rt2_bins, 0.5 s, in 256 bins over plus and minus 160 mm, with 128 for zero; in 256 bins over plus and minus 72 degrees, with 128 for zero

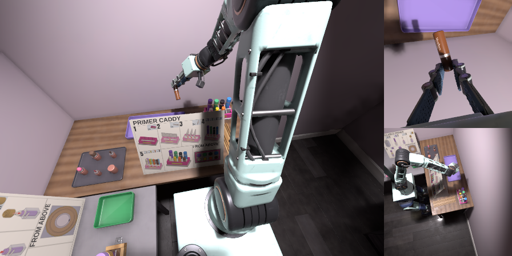R 579 93 302, 41 53 -74, -42 83 37, 21. Base. Head -10 54. Camera -8 122 734, 58 -10 -81, -18 -98 0

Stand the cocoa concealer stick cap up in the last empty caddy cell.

0 121 29 128 135 98 132 255 128 128 128 128 128
